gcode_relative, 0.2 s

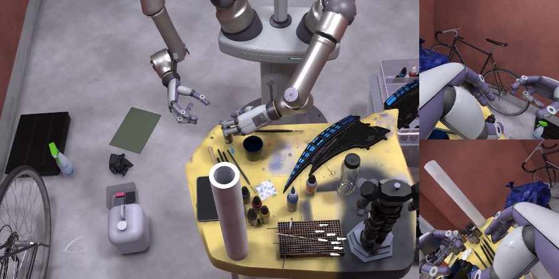R 522 -214 124, 30 92 -26, 95 -30 5, 65, tips 17 11 137, 26 92 138, 6 92 138, -11 31 88. L 555 -105 129, -32 -72 -61, -85 50 -15, 40, tips 17 -23 137, 25 -79 138, 5 -80 138, -11 -31 88. Camera 1478 159 1423, -53 -20 -82, -19 98 -11

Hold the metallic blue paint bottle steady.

T1 G91 G1 X0.0 Y0.0 Z0.0 A0.0 B0.0 C0.0 S64.9
T2 G91 G1 X0.0 Y-1.8 Z5.1 A3.5 B-4.3 C-5.8 S39.9
T2 M100 (ring) 0.0 -0.1 1.0
